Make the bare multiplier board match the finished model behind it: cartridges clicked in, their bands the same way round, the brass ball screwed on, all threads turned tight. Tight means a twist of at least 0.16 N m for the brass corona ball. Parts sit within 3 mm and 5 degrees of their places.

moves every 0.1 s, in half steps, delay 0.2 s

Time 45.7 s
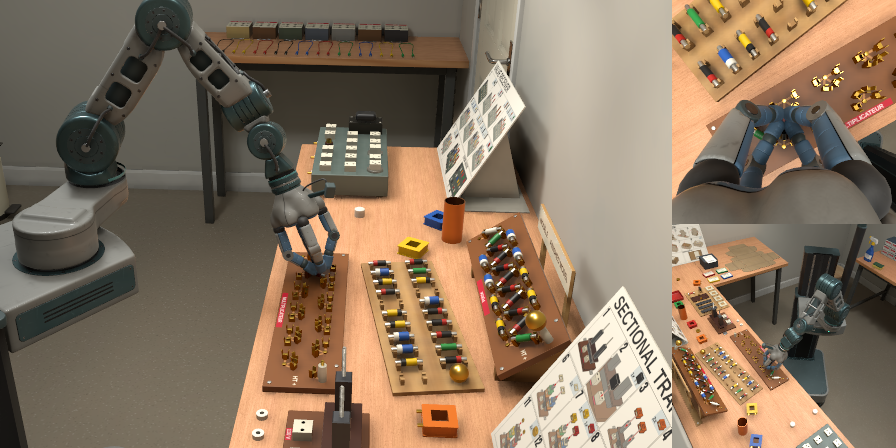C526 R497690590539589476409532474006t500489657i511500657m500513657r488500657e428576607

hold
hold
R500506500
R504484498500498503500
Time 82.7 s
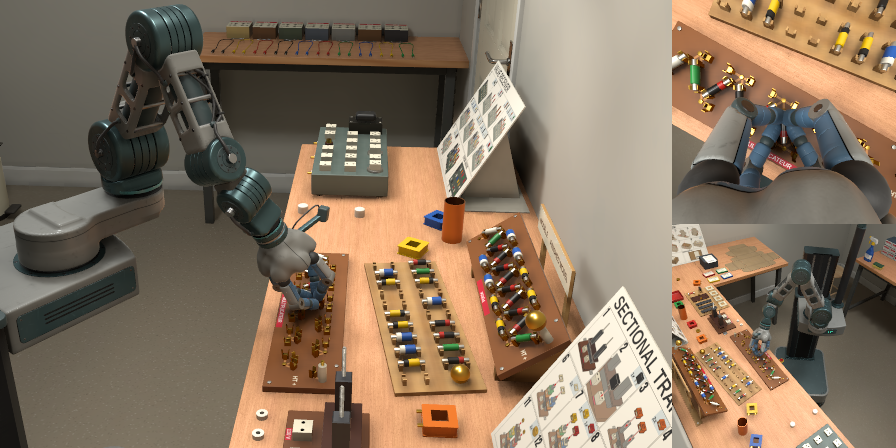C526 R495692563544587522476535409007t500490652i507500651m500516656r483500656e435575567

R500510500m499470479r532499478
R500510500m499470480r532499478
Rm499470480r532499478
Rm499470480r532499478
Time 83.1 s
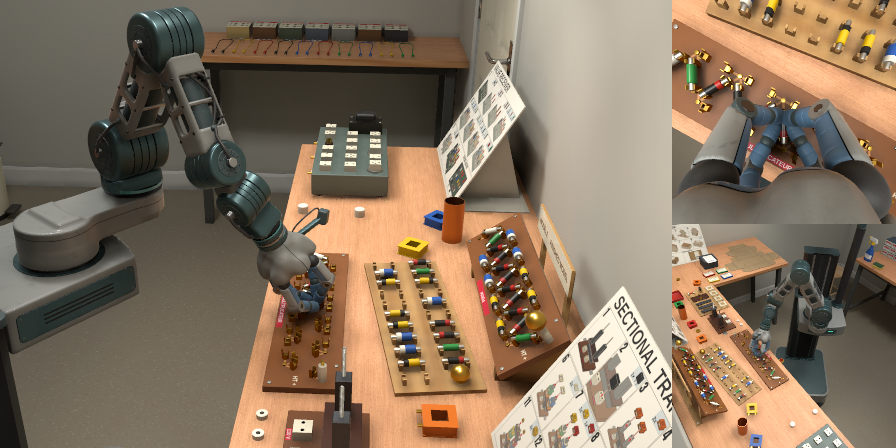C526 R495693563545587522476535409007t500490652i507500651m500516656r483500656e436576566

Rm499470480r532499478
Rt500510494i484500489m499476486r525499485
R500502500t500504498i494500497m500492496r509500496
R500498500t500499500i501500500m500501500r499500500
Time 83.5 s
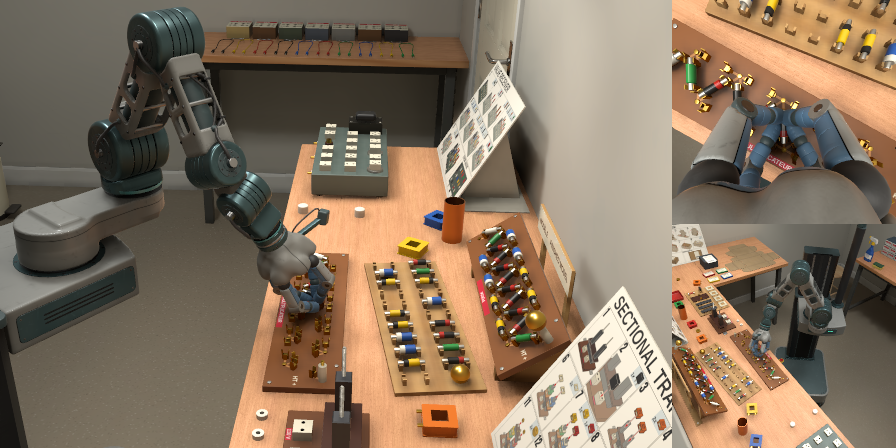C526 R495693563544587522476535409007t500490652i507500651m500516656r483500656e436576566

R500498500t500497500i503500500m500503500r497500500
R498496499t500496500i504500500m500504500r496500500
R492482497496498505500m500503499r497500499
R489470494495496509500
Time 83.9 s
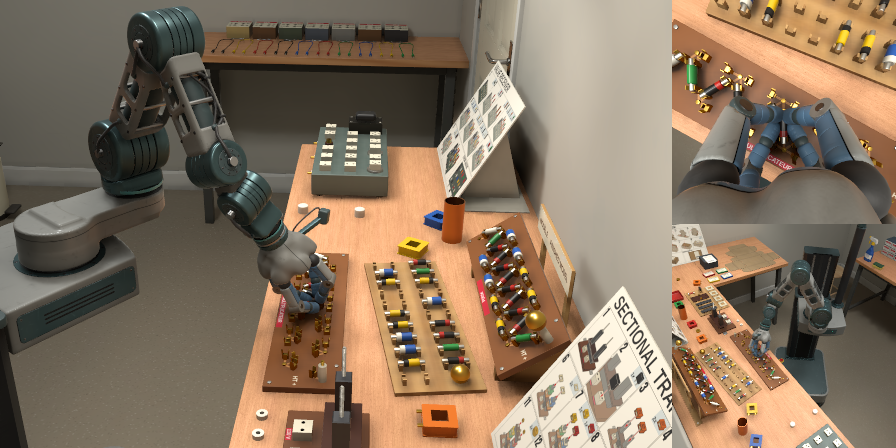C526 R495693563544587522476535409014t500486653i510500652m500519656r480500657e436576566

R494476498497496508500t500499500i503500500
R498492499t500495502i508500503m500502501r499500501
Rt500493503i510500504m500503501r498500501
Rt500498504i503500505m500498502r502500502
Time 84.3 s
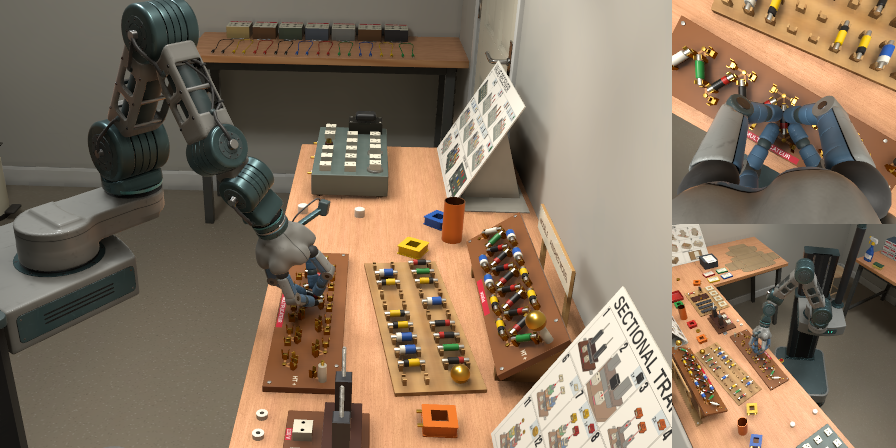C526 R494689562540589521477532408019t500484653i513500652m500522655r477500656e433573570

Rt500506503i495500503m500491501r510500501
Rt500509502i492500502m500490501
Rt500505500i496500500m500493500r507500500
Rt500504500i497500500m500495500r505500500
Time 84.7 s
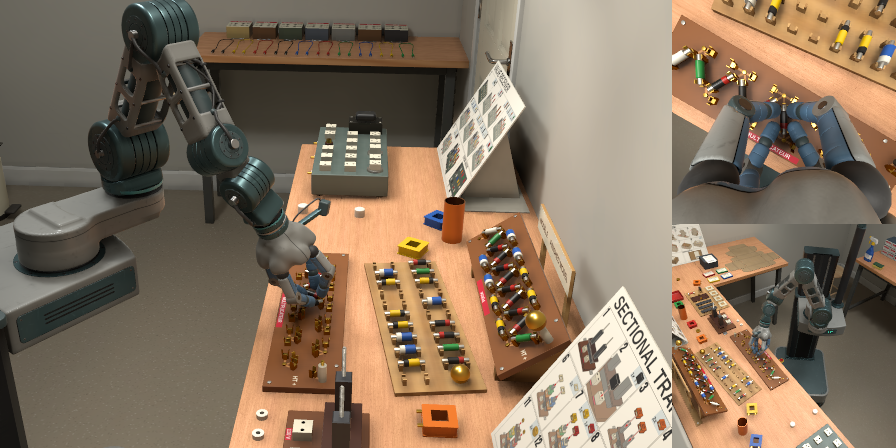C526 R494689562540589521477532408017t500483658i516500657m500518657r481500658e433573570

Rt500507497i491500496m500492496r509500496
Rt500502500i498500500m500498500r503500500
R500504500r501500500
R502510501
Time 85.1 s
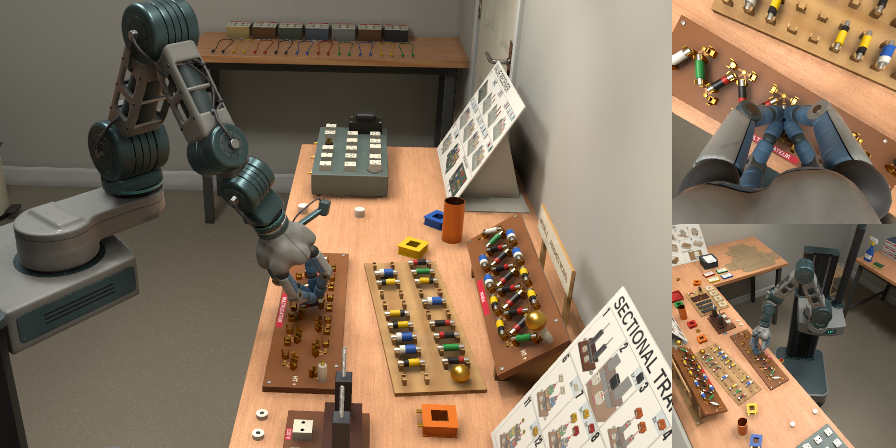C526 R494689562540589521477532408004t500489657i511500657m500512657r488500657e433573570

R502516501
R502516501
R502522501
R502526501m500498500r502500500
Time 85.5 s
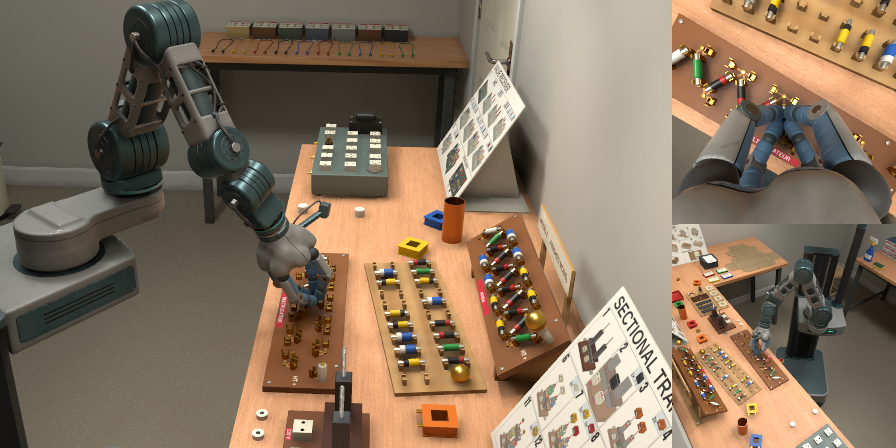C526 R494690562540589521477532408006t500488658i512500658m500513658r487500658e434573569

R502520501r503500499
Rm500498500
Rr503500499
hold
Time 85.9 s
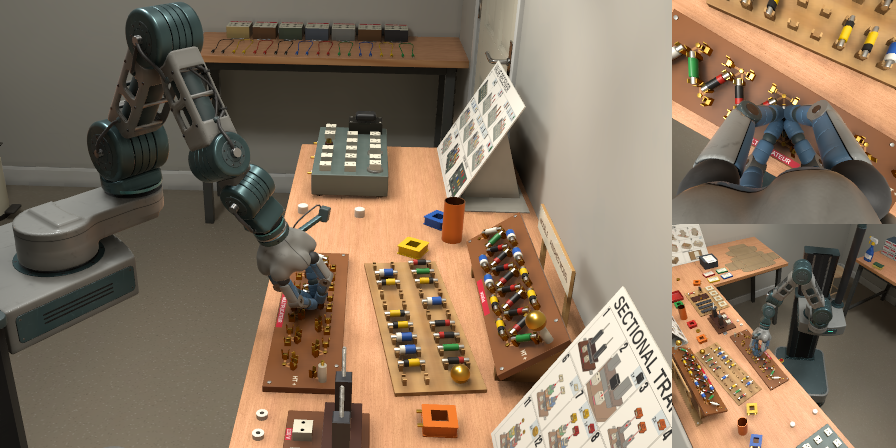C526 R494692562540589521477532408006t500488658i512500658m500513658r487500658e435574568

R502510501m500497499r504500499
R503494502
R505478504t500495499i505500499m500503499r498500499
R509480505t500488500i511500500m500511499r490500499
R508490503500500497500t500489500i511500500r489500499
R506500502r491500500
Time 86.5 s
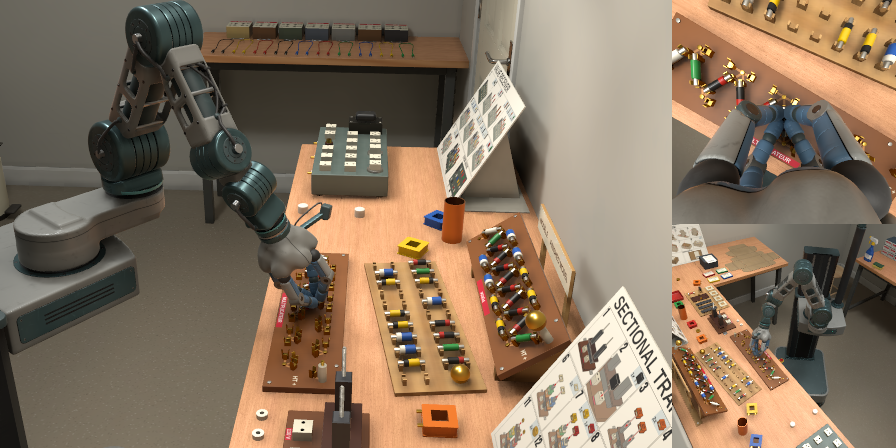C526 R495690563539589521477532408007t500487658i513500658m500513658r487500658e434573570

hold
hold
hold
R500484500
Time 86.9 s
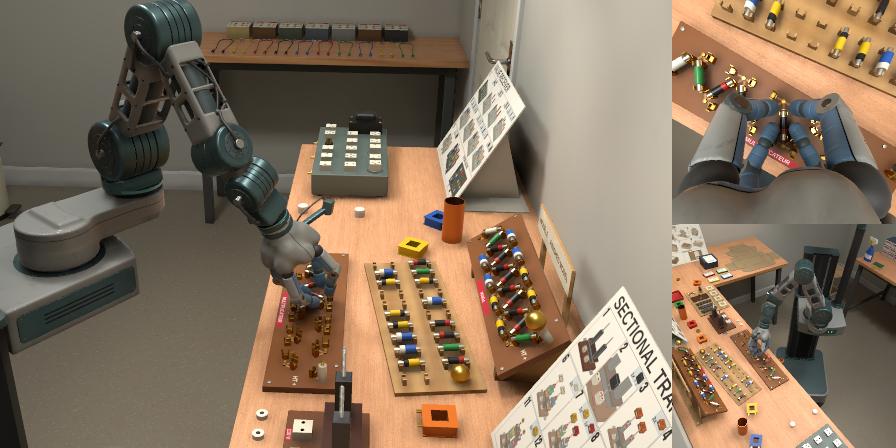C526 R496689563541589521477532408029t500476658i524500658m500524657r477500657e434573570

R506466499500502500500
R527444491493508502500
R559432480486514502500
R597442467477520500500
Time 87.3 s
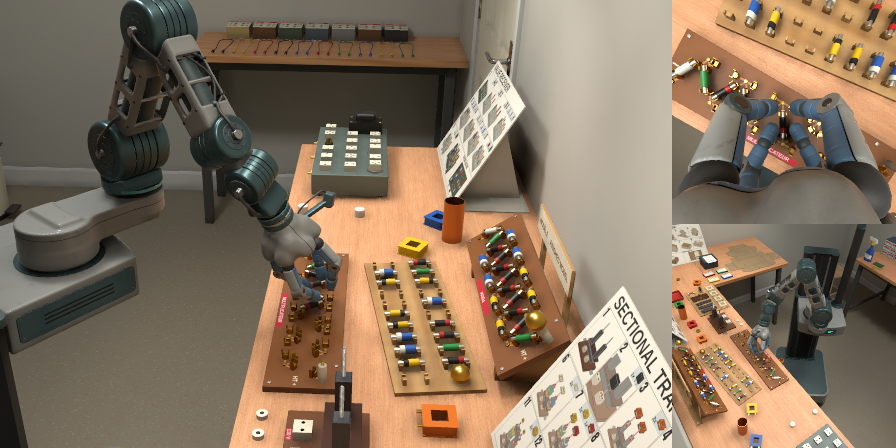C526 R497684563541589520476531408029t500476658i524500658m500524657r476500657e432572572

R623462457476526499500
R640482452486528499500
R642496449501526498500
R640514445512524497500
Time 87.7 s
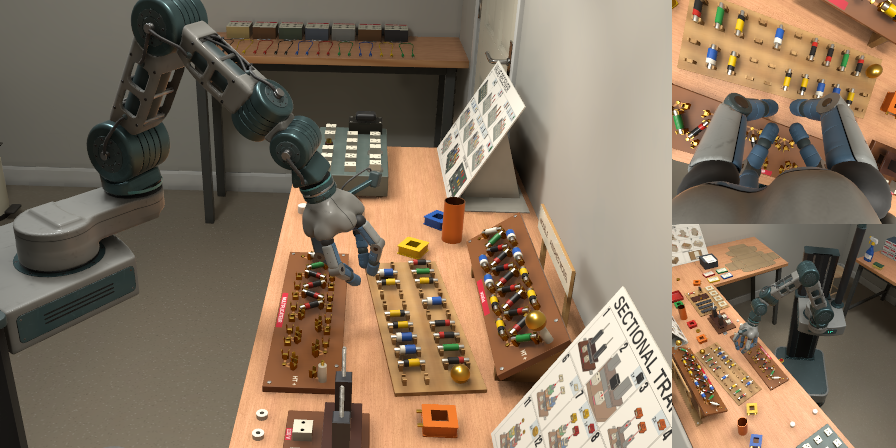C526 R519673555542591500461518410029t500476658i524500658m500524657r476500657e435571578

R635530446518520494500
R612554456516516492500
R582570468513512493500
R545564482509508495500
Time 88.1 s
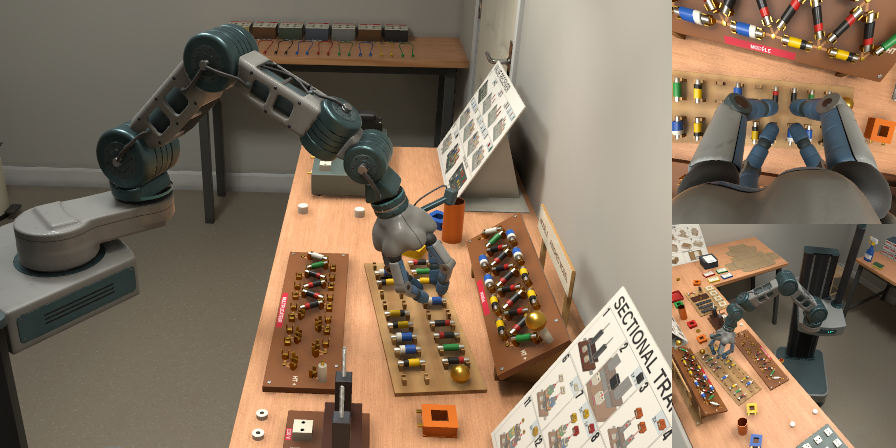C526 R548677544543590501447526419029t500476658i524500658m500524657r476500657e457583567

R517546491505504497500
R504524495
hold
hold
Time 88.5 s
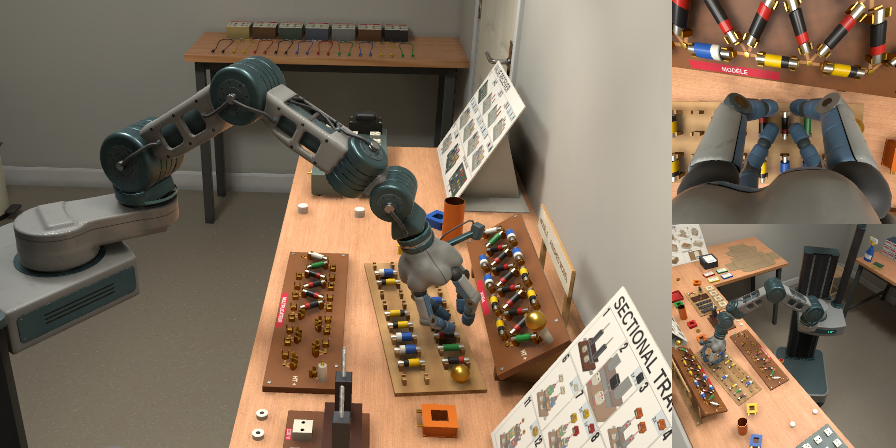C526 R556688540545589504443532424029t500476658i524500658m500524657r476500657e468594559

hold
R498514499
R498528496500502500500
R498532496
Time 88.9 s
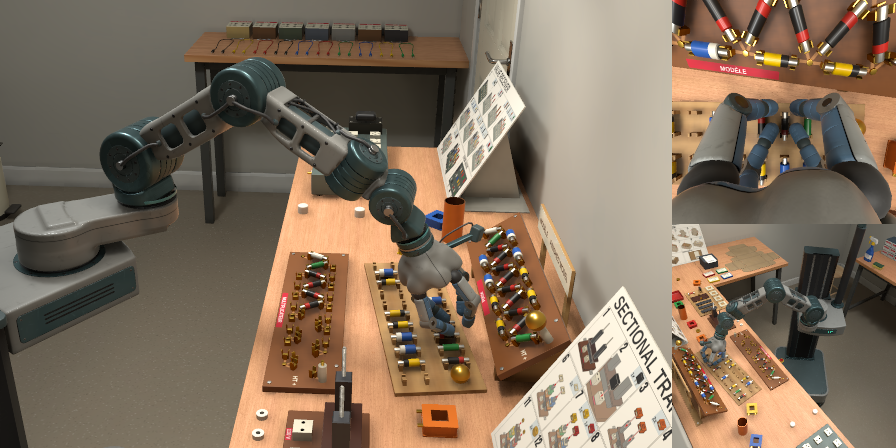C526 R556689540545589504444532424029t500476658i524500658m500524657r476500657e469594559

R498524499
R500514500
hold
hold
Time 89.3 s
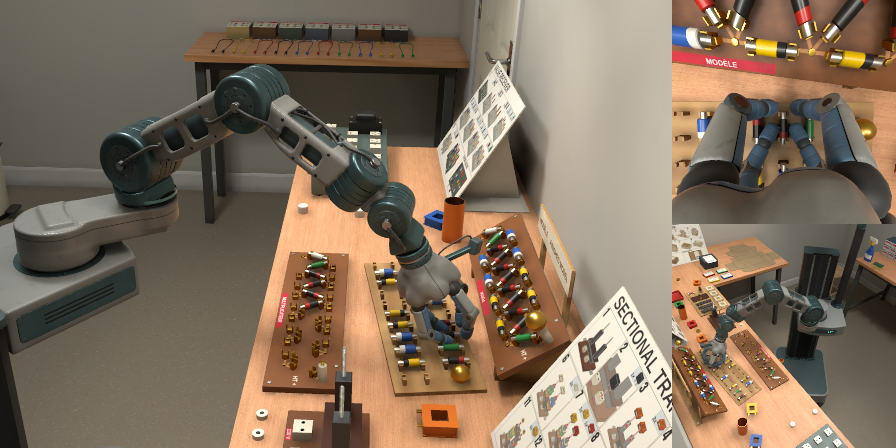C526 R556695540545589504443532424028t500476658i524500658m500524657r477500657e470597558

Rt500506500i494500500m500496501r503500501
Rm500492501
Rt500506500m500497501r503500501
Ri497500499m500501500r499500500
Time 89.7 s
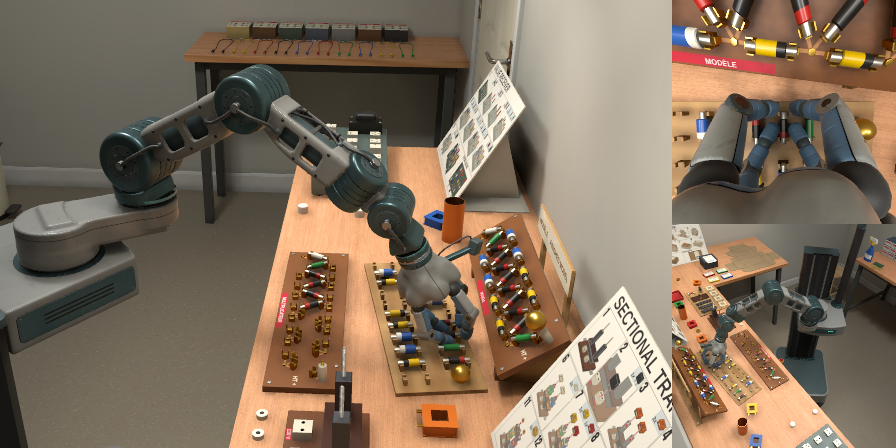C526 R556695540545589504443532424023t500479658i522500658m500521657r479500657e470597558

Rt500506497i491500496m500492496r508500496
Rt500513492i480500488m500480488r520500489
Rt500520487i470500479m500469479r531500480
Rt500517488i474500481m500467477r533500478
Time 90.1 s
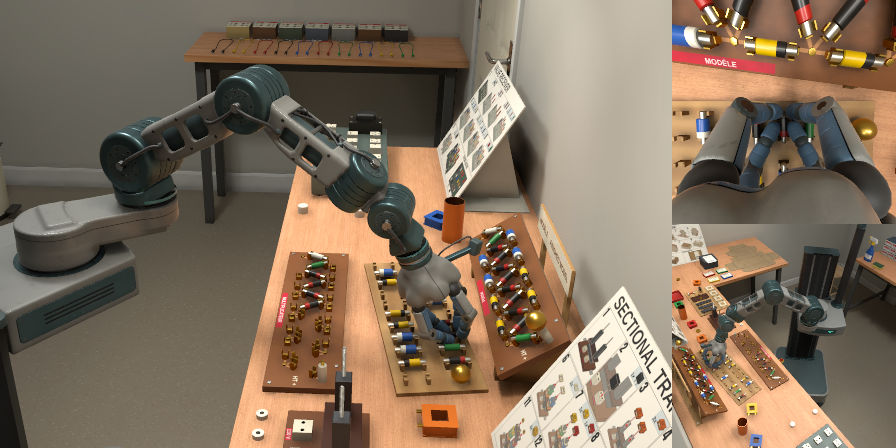C526 R556695540545589504443532424014t500486656i514500656m500518657r481500656e470597558

R499498502t500515490i479500484m500468478
R500490500t500514491i480500486m500469479
R500480500
R500468500
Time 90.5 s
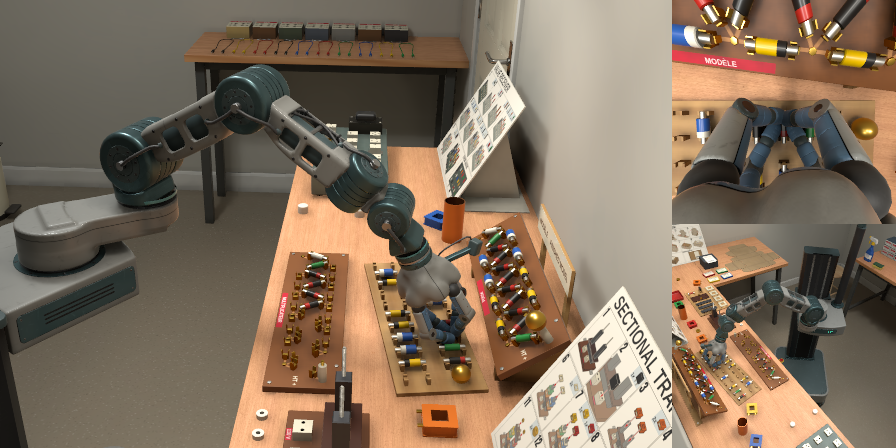C526 R556695540545589504443532424007t500490653i506500651m500516656r483500656e470597558

R500464500i480500485
R500476500
hold
hold
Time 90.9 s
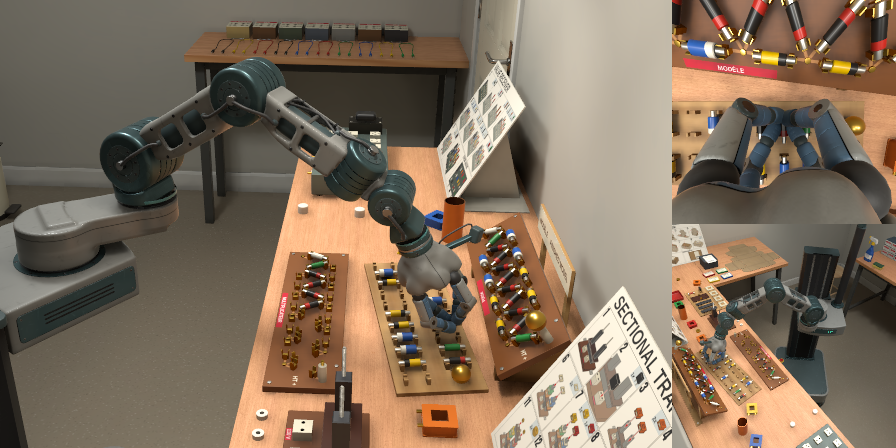C526 R556688540545589504443532424008t500490653i506500651m500516656r483500656e468594559

R500484500
R492466501497498500500
R468444502492494501500
R438432504488492503500
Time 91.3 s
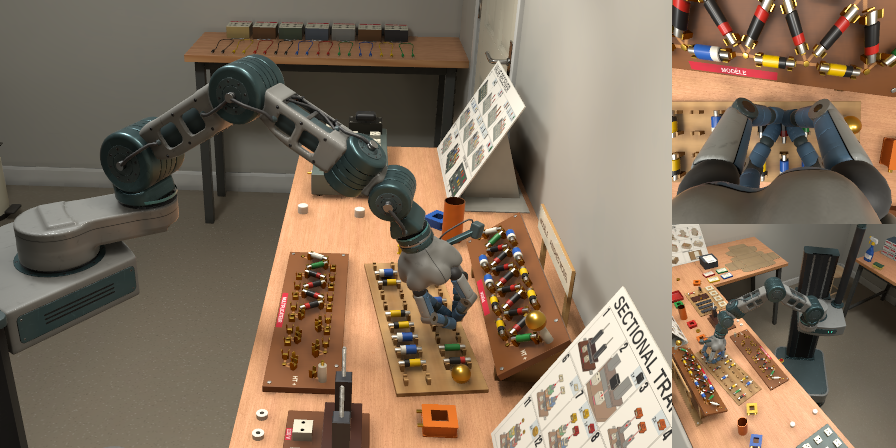C526 R556686540545589504443532424008t500490653i506500651m500516656r483500656e468593559

R400440507481488505500e419436554
R370460510479484507500e403438558
R355480513482480506500
R351500507489478504500
